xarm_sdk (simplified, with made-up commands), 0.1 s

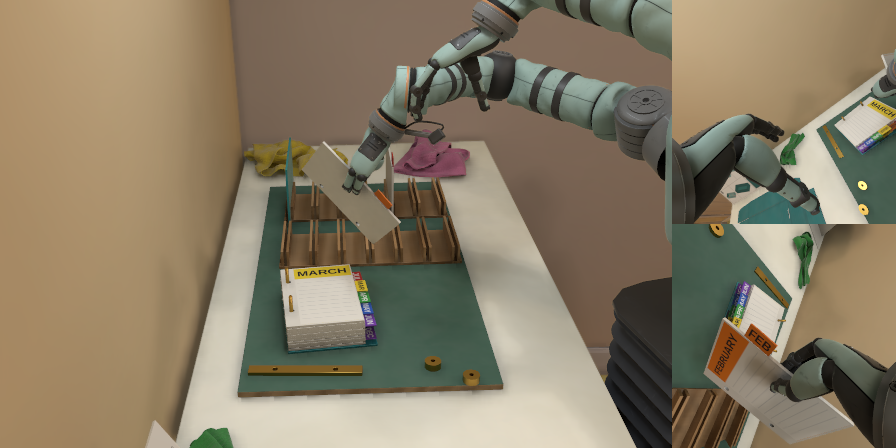R 556 -360 229, 12 -59 -80, 76 57 -31, 0, tips 13 35 104, 19 45 105, 5 45 106. L 484 -98 444, 0 0 -100, -100 0 0, 81, tips 13 10 103, 18 -89 104, 3 -90 105. Base. Camera 875 928 800, -19 -88 -44, -97 23 -3
right.set_servo_cartesian([555.7, -359.8, 228.9, -158.8, 31.1, 138.0])
right.set_gripper_position(0)
right.move_thumb(12.8, 34.7, 104.2)
right.move_index(19.3, 45.3, 105.1)
right.move_middle(5.5, 44.6, 105.8)
left.set_servo_cartesian([484.0, -98.0, 444.4, 179.9, 0.1, -90.0])
left.set_gripper_position(850)
left.move_thumb(12.7, 10.3, 103.3)
left.move_index(17.8, -89.0, 104.3)
left.move_middle(3.4, -89.5, 105.3)
base.move(0.0, 0.0, 0.0)

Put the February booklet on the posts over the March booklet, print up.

right.set_servo_cartesian([560.2, -351.3, 220.9, -152.1, 33.9, 148.6])
right.move_thumb(16.9, 70.8, 81.2)
right.move_index(15.7, 26.9, 95.4)
right.move_middle(3.5, 24.4, 92.7)
left.set_servo_cartesian([484.1, -98.3, 444.3, 179.9, 0.1, -90.0])
